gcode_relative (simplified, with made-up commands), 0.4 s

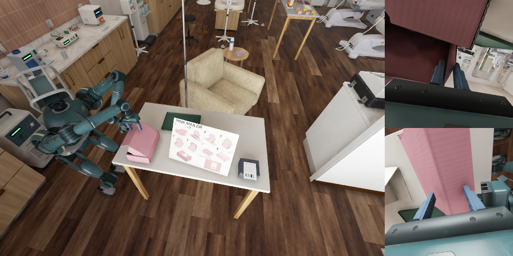R 496 31 1026, 12 -1 -99, -99 -2 -12, 63. L 490 99 971, 97 8 -22, -10 99 -8, 20. Base. Camera 1034 -628 1929, -14 63 -76, 98 21 0

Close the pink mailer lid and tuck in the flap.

T1 G91 G1 X0.0 Y0.0 Z0.0 A0.0 B0.0 C0.0 S62.8
T2 G91 G1 X-24.0 Y25.2 Z4.3 A-2.2 B15.1 C-3.2 S20.3
